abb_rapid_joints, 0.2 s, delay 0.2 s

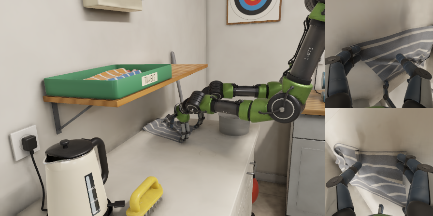R joints -15 9 84 -39 -37 -136, 658 -138 36, 39 -7 -92, -90 17 -40, 80, tips 0 -49 145, 12 48 147, -12 48 147. L joints -11 10 82 35 -35 140, 651 53 36, 34 -21 -91, 77 -49 40, 81, tips 0 49 146, 12 -49 146, -12 -49 146. Torso joints 760. Base. Camera 162 1137 482, 44 -86 -26, -89 -45 -5
T_ROB_R: MoveAbsJ [-14.6,8.8,83.5,-38.5,-37.4,-135.8], vmax, fine, tool0;
T_ROB_R: g_MoveTo 79.7;
T_ROB_R: Set_thumb [0.0,-48.7,145.4];
T_ROB_R: Set_index [11.5,48.5,146.6];
T_ROB_R: Set_middle [-11.5,47.9,147.0];
T_ROB_L: MoveAbsJ [-11.0,10.1,81.8,35.0,-34.7,140.0], vmax, fine, tool0;
T_ROB_L: g_MoveTo 80.7;
T_ROB_L: Set_thumb [0.0,49.2,145.6];
T_ROB_L: Set_index [11.5,-48.6,146.4];
T_ROB_L: Set_middle [-11.5,-48.6,146.3];
Set_torso [759.8];
Set_base [0.0,0.0,0.0];

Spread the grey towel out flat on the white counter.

T_ROB_R: MoveAbsJ [-17.2,8.6,83.4,-41.0,-38.7,-133.3], vmax, fine, tool0;
T_ROB_R: g_MoveTo 82.9;
T_ROB_R: Set_thumb [0.0,-48.9,145.4];
T_ROB_R: Set_index [11.5,50.4,146.5];
T_ROB_R: Set_middle [-11.5,51.1,146.2];
T_ROB_L: MoveAbsJ [-9.0,9.3,82.5,36.0,-35.3,138.8], vmax, fine, tool0;
T_ROB_L: g_MoveTo 83.2;
T_ROB_L: Set_thumb [0.0,49.4,145.5];
T_ROB_L: Set_index [11.5,-50.7,147.3];
T_ROB_L: Set_middle [-11.5,-51.7,147.3];
Set_base [0.0,-0.1,0.0];
